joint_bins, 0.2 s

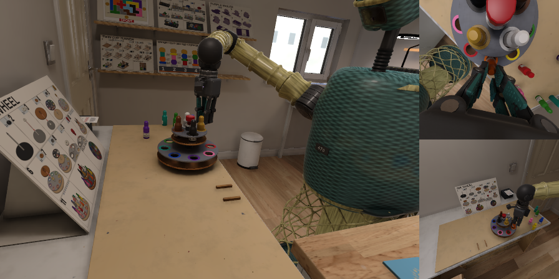R joints 131 52 64 122 -66 -84 -146, 587 -199 1028, -1 0 -100, 49 -87 0, 16. Torso joints 536. Camera 882 577 1282, -36 -86 -38, -93 35 9

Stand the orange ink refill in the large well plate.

127 128 127 128 127 129 128 20 128
